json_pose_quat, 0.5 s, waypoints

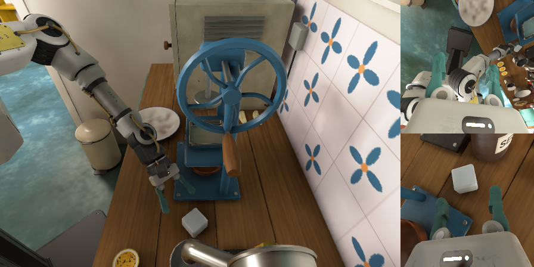R 372 -415 66, -4 -76 -65, -100 5 0, 72. L 444 -30 494, 0 0 -100, 0 -100 0, 72. Camera 199 -675 605, 50 52 -69, 72 -70 0
{"right": {"position": [0.372, -0.415, 0.066], "rotation": [0.304, 0.624, -0.658, 0.291], "gripper": 0.072}, "left": {"position": [0.444, -0.030, 0.494], "rotation": [0.000, -1.000, 0.000, 0.001], "gripper": 0.072}}

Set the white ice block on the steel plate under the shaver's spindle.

{"right": {"position": [0.374, -0.435, 0.046], "rotation": [0.304, 0.627, -0.655, 0.292]}, "left": {"rotation": [0.000, -1.000, 0.000, 0.000]}}
